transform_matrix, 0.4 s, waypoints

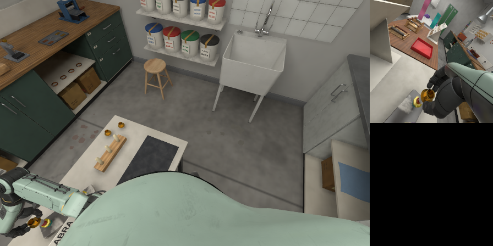R 350 576 146, 1 1 -100, -57 82 0, 36, tips 20 28 148, 31 83 150, 9 83 150, -14 49 79. Base. Camera 98 -23 953, 53 -18 -83, -32 -95 0
matrix: -0.823 -0.568 0.007 0.350 -0.568 0.823 0.006 0.576 -0.009 0.001 -1.000 0.146; gripper: 0.036; thumb: 0.020 0.028 0.148; index: 0.031 0.083 0.150; middle: 0.009 0.083 0.150; ring: -0.014 0.049 0.079
base: 0.000 0.000 0.000

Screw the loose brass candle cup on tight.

matrix: -0.585 -0.811 -0.003 0.350 -0.811 0.585 -0.002 0.576 0.003 0.001 -1.000 0.147; gripper: 0.020; thumb: 0.020 0.039 0.148; index: 0.030 0.078 0.150; middle: 0.009 0.076 0.150
